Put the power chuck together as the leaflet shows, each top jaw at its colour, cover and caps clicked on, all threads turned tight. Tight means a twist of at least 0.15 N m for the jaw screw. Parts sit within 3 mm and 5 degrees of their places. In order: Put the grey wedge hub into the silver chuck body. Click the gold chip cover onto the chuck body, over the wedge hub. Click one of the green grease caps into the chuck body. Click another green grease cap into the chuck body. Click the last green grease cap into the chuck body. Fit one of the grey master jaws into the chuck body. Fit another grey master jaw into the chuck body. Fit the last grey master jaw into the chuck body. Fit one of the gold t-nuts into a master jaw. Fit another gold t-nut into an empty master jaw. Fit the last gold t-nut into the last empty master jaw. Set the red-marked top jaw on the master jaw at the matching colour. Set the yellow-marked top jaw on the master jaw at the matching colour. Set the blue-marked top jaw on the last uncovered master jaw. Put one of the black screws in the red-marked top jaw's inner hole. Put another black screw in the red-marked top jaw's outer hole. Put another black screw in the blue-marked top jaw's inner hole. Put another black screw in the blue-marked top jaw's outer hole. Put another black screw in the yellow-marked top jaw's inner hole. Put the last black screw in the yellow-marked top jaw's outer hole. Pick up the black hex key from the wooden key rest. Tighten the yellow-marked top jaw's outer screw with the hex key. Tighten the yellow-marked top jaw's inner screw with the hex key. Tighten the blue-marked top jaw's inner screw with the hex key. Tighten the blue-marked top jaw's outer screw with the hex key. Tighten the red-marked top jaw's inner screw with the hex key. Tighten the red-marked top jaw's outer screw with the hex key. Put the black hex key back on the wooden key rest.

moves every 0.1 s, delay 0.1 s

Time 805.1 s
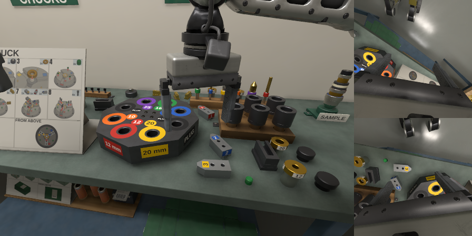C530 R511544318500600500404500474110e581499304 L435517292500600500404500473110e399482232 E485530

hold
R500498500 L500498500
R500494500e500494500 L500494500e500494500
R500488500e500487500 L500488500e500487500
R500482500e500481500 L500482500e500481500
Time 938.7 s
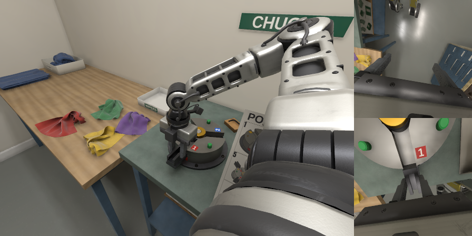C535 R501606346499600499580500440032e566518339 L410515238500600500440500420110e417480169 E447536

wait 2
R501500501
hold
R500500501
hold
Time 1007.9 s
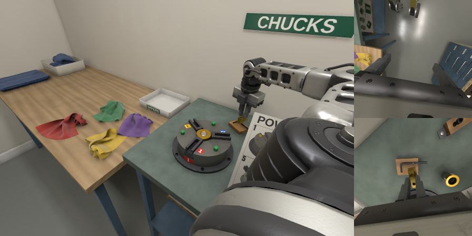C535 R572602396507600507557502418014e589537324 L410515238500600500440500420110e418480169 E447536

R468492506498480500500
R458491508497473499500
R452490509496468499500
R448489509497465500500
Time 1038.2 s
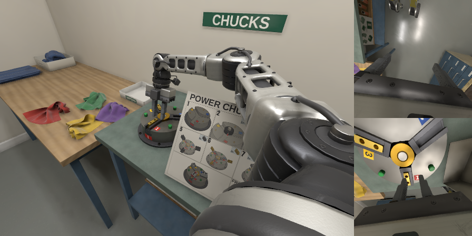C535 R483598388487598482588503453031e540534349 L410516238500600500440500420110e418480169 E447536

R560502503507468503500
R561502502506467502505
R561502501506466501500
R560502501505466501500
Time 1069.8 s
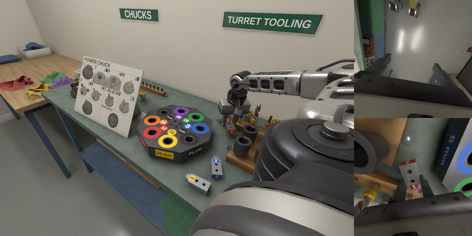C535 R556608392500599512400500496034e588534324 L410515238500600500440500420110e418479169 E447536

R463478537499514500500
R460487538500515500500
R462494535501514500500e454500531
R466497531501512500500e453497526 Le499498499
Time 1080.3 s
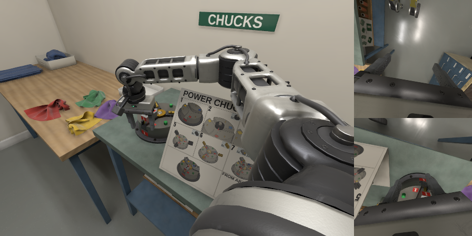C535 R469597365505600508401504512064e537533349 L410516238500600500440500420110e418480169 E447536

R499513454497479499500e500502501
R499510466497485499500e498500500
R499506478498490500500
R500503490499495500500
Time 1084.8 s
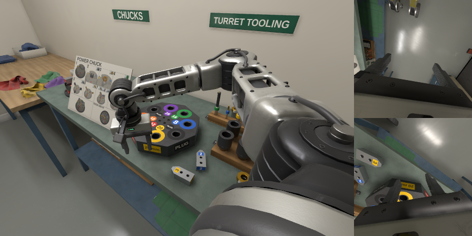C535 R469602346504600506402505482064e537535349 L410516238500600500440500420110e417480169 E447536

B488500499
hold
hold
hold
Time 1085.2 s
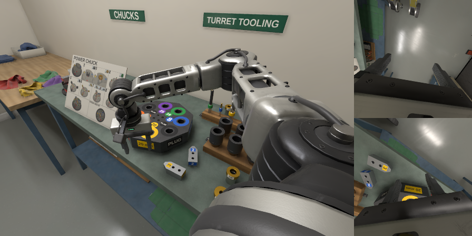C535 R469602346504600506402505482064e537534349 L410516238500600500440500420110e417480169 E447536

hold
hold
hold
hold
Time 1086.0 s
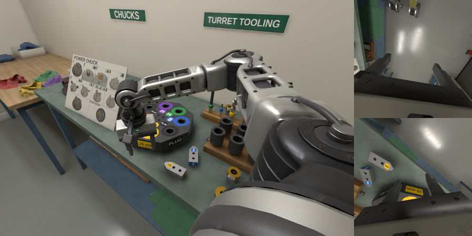C535 R473604346503600505405504470064e541535348 L410516238500600500440500420110e418480169 E447536

R539515495498470500500
R541516493497467500500
R538516491497468500500
R532514491498472501500
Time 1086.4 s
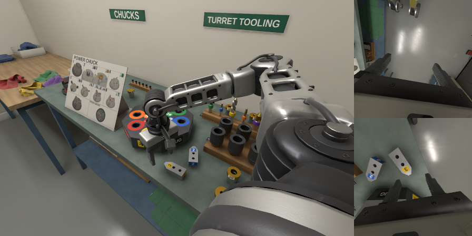C535 R490610343501600502427502431064e557536345 L410516238500600500440500420110e418480169 E447536

R523510492499480501500
R515507495499487500500
R507503497
R502501499500498500500
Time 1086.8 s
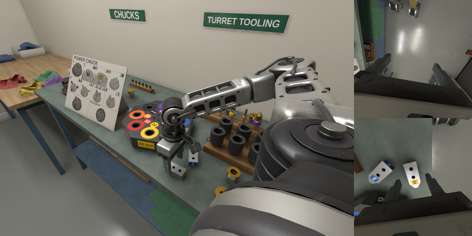C535 R499614340500600500448500414064e567537341 L410516238500600500440500420110e417480169 E447536

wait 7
R500500501
hold
hold
hold
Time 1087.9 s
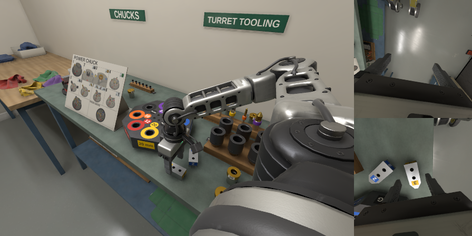C535 R499614340500600500449500414064e567537340 L410516238500600500440500420110e418480169 E447536

R501506499500500500488
R502511498
R501514498
R500514499
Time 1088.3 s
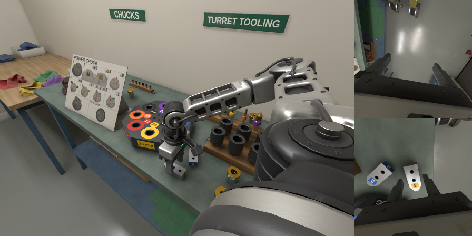C535 R499617340500600500449500414052e567537340 L410516238500600500440500420110e418480169 E447536

R500513500
R500511500
R500507500
hold
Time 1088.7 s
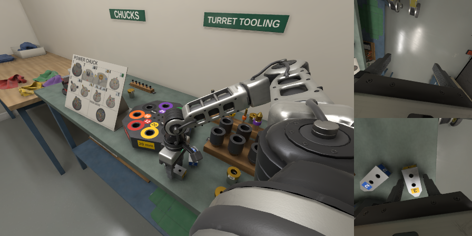C535 R499623340500600500449500414052e565538341 L410516238500600500440500420110e418480169 E447536

hold
R500499500500500500460
R500499500500500500460
R500500500500500500460
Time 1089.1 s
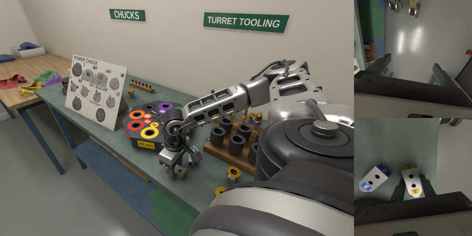C535 R499623340500600500449500414033e565538341 L410516238500600500440500420110e418480169 E447536

hold
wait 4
R500490500500501500500
R498481500500504500500
R493478501500513500500
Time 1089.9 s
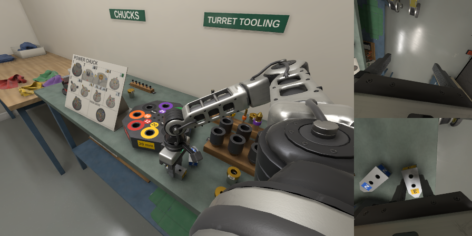C535 R499621340500600500448500414034e566538341 L410516238500600500440500420110e418480169 E447536

R488481502500524500500
R485487501499532500500
R484491501500535500500e485496508
R483491501500536500500e483496507
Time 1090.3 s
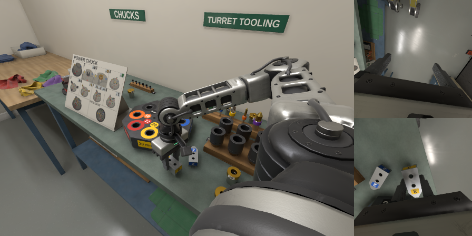C535 R495613340500600500424500435034e564537342 L410516238500600500440500420110e418480169 E447536

R482489501500536500500
R483489500500536500500
R483488500500536501500
R482487499500536501500
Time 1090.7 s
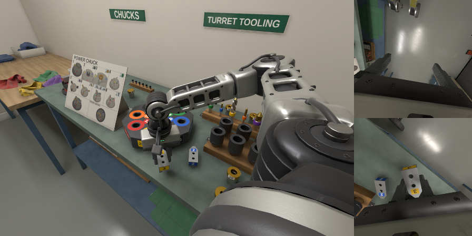C535 R488609341501600500402501482034e557536345 L410516238500600500440500420110e418480169 E447536

R482486499500536500500
R481486499500536500500
R482487498500536500500
R484488498500533500500
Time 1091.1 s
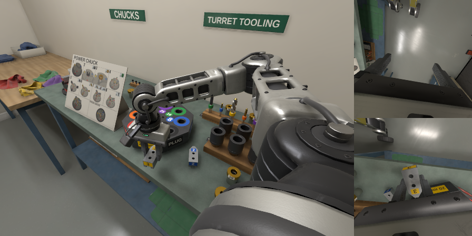C535 R480604340500600500406500535034e550536347 L410516238500600500440500420110e418480169 E447536

R486489498500529500500
R489492498500522500500e489495503
R493495498500515500500
hold
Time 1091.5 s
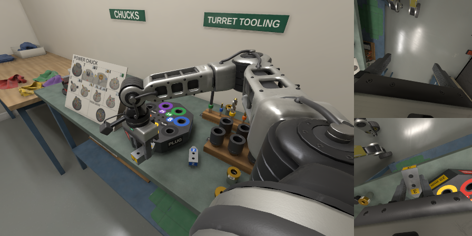C535 R474599339500600500429501570034e545535348 L410516238500600500440500420110e418480169 E447536

R499499500500502500500
hold
hold
B501500500
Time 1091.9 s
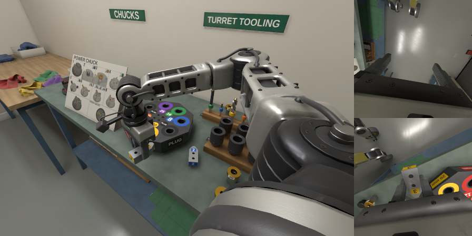C535 R473599339500600499434501575034e544534348 L410516238500600500440500420110e418480169 E447536

B505500500
B513500500
B524500500
B534500500
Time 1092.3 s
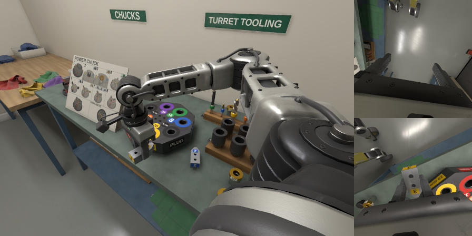C535 R473599339500600500434500575034e543534348 L410516238500600500440500420110e417480169 E447536

B542500500
B549500500
B556500500
B562500500
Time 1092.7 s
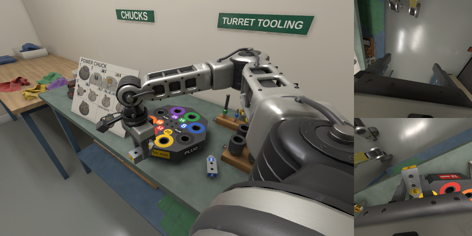C535 R473599339500600500434500575034e546534346 L410516238500600500440500420110e420480167 E447536

B566500500
B568500500
B569500500
B569500501
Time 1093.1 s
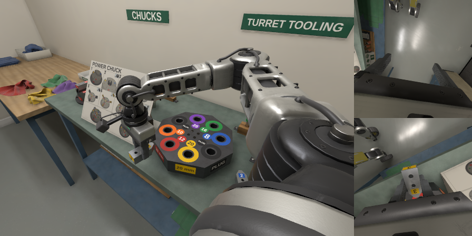C535 R473599339500600499434501575034e544534348 L410516238500600500440500420110e418480169 E447536

B568500501
B565500500
B560500500
B555500500
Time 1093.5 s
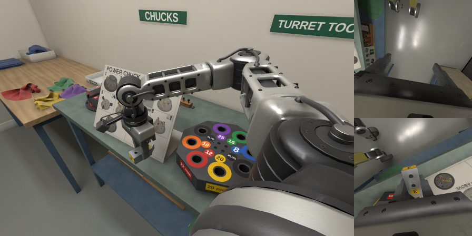C535 R473599339500600499434501575034e546534346 L410516238500600500440500420110e420480167 E447536

B548500500
B541500500
B532500500
B523500500
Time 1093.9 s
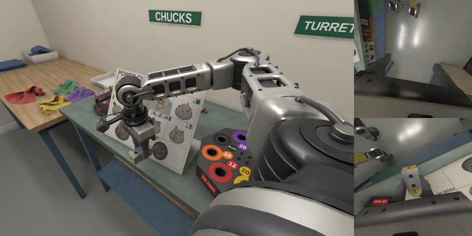C535 R473599339501600499434501575034e544534348 L410516238500600500440500420110e418480169 E447536

B512500500
B505500500
B507500500
B516500500
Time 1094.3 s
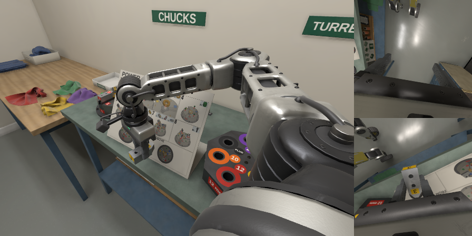C535 R473599339500600500434500575034e543534348 L410516238500600500440500420110e417480169 E447536

B527500501
B536500501
B544500501
B552500500
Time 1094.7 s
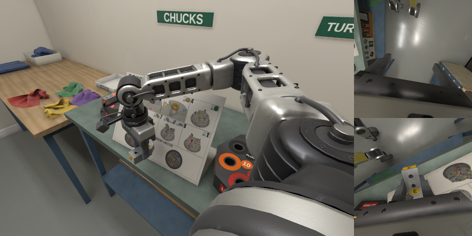C535 R473599339500600500434500575034e543534348 L410516238500600500440500420110e417480169 E447536

B558500501
B563500501
B566500501
B569500501
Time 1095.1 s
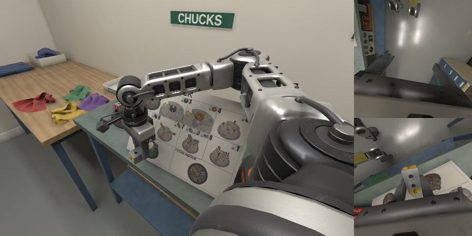C535 R473599339500600500434501575034e546534346 L410516238500600500440500420110e420480167 E447536

B570500501
B569500501
B567500501
B564500501
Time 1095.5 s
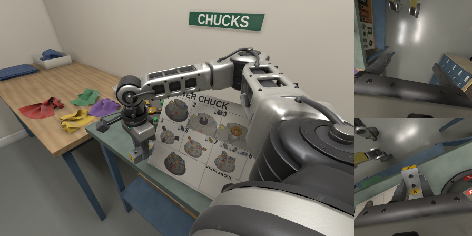C535 R473599339500600499434501575034e547534346 L410516238500600500440500420110e421480167 E447536

B560500501
B554500501
B548500501
B540500501
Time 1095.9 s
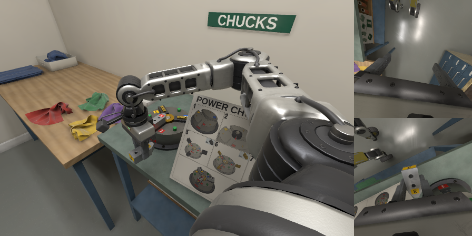C535 R473599339501600499434501575034e546534346 L410516238500600500440500420110e420480167 E447536

B531501501
B521500500
B512500500
hold
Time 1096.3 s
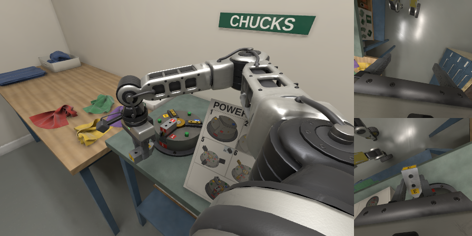C535 R473599339501600499434501575034e544534347 L410516238500600500440500420110e418480169 E447536

hold
hold
hold
hold
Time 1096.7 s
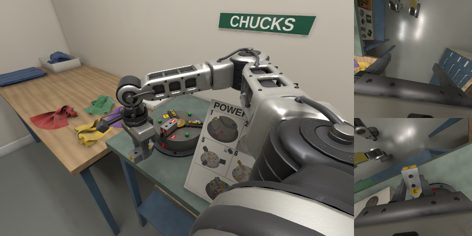C535 R473599339500600500434501575034e543534348 L410516238500600500440500420110e417480169 E447536

hold
hold
R501497507500506500500
R503493515500513500500
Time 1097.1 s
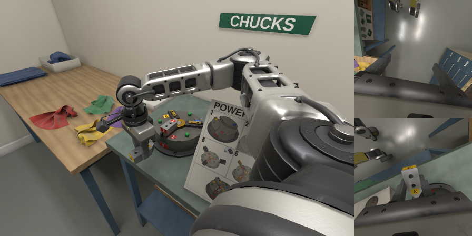C535 R473599339500600499434501575034e544534348 L410516238500600500440500420110e418480169 E447536

R505489526500522500500
R506486534500529500500
R507484539500534500500
R508484542501536500500
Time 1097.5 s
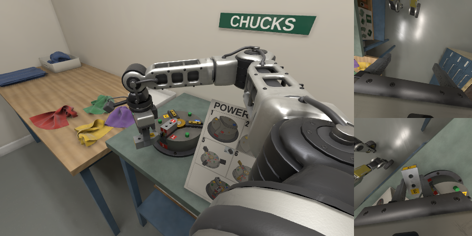C535 R475594351500600499465501594034e546533348 L410516238500600500440500420110e418480169 E447536

R511489543501537500500
R513495543501537500500
R515499543500536500500
R517500544500536500500
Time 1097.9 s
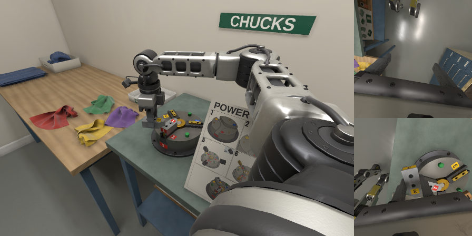C535 R480590370500600499519500598034e548533347 L410516238500600500440500420110e418480169 E447536

R520499543501537500500e498497500
R521498543501537500500
R522496543501536500500
R523497541500535500500
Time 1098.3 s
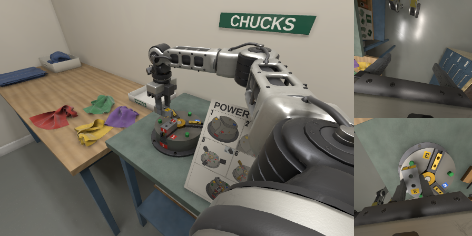C535 R489590391500600500573501569034e547532347 L410516238500600500440500420110e418480169 E447536

R521507535500530500500
R517519527501524499500
R509523515501513499500
R503520505
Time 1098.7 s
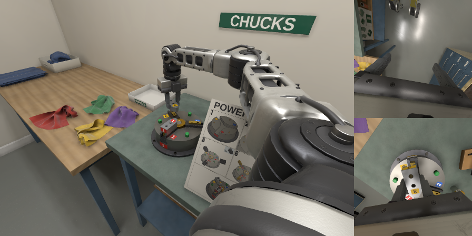C535 R497596403500600500592500539034e543534348 L410516238500600500440500420110e418480169 E447536

R500511500500500500500
R500503499
hold
hold
hold
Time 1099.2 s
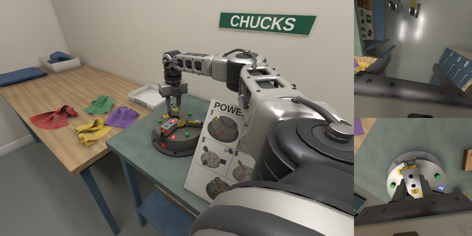C535 R497599403500600500592500539034e542535348 L410516238500600500440500420110e418480169 E447536

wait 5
R500499499
hold
hold
R500500500
hold
R501502500
R501505500
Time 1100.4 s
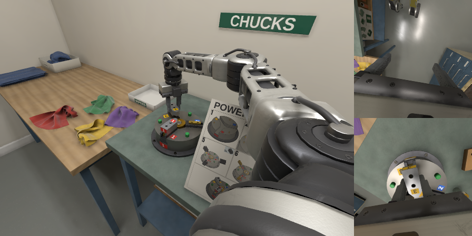C535 R497599403500600500592500539034e543535348 L410516238500600500440500420110e418480169 E447536

R501506500
R500505500
R500503500
hold
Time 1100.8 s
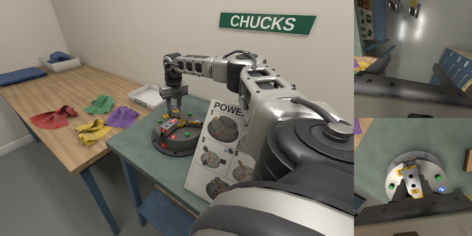C535 R497601403500600500592500539034e543536348 L410516238500600500440500420110e418480169 E447536

hold
hold
R500501500
R500503500
hold
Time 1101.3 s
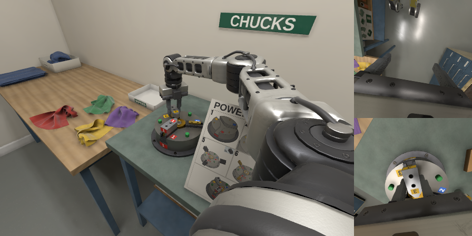C535 R497602403500600500592500539034e543536348 L410516238500600500440500420110e418480169 E447536

hold
R500501500500500500510
R500501500500500500508
hold
hold
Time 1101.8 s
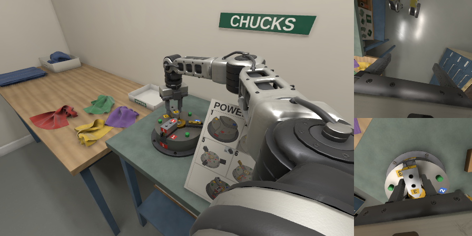C535 R497602403500600500592500539044e542537348 L410516238500600500440500420110e418480169 E447536

hold
hold
R500489500
R502479500500501500504
R509476500500502500500
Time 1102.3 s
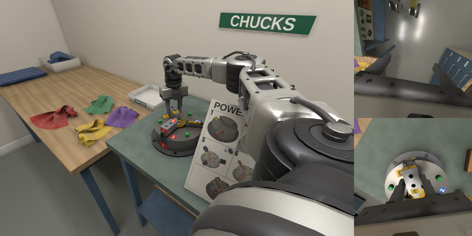C535 R497601403500600500592500539042e543536348 L410516238500600500440500420110e418480169 E447536

R518481500500504500514
R538489501500508500500
R555497501500511500504
R559505500500512500500
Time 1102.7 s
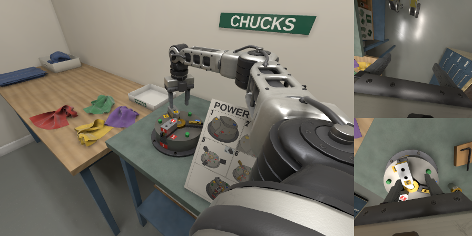C535 R509593403500600500595500531064e555534345 L410516238500600500440500420110e418480169 E447536

R553510499500511500500
R539510498500509500500
R525507499500506500500
R512503500
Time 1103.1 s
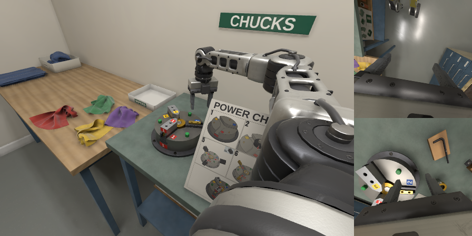C535 R528596403500600500599500517064e565535342 L410516238500600500440500420110e418480169 E447536

hold
hold
hold
B497500500
B491500500
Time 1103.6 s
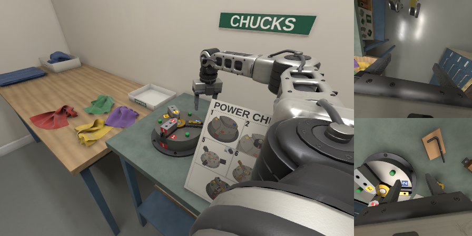C535 R531596403500600500599500515064e567535341 L410516238500600500440500420110e418480169 E447536

B481500500
B471500500
B462500499
B454500499
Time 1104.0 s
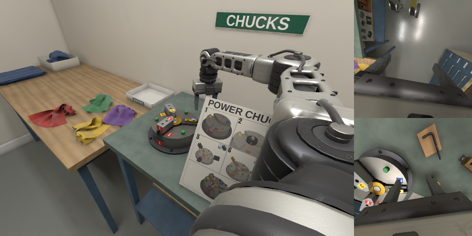C535 R531596403500600500599500515064e569535339 L410516238500600500440500420110e420480168 E447536

B446500499
B440500500
B436500500
B433500499
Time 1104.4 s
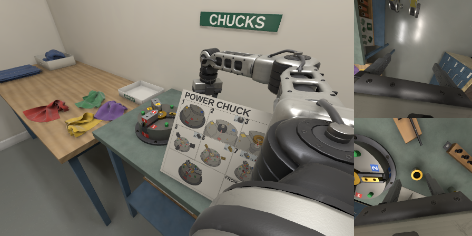C535 R531596403500600500599500515064e567535341 L410516238500600500440500420110e418480169 E447536

B431500499
B431500499
B432500499
R500500500 B435500499
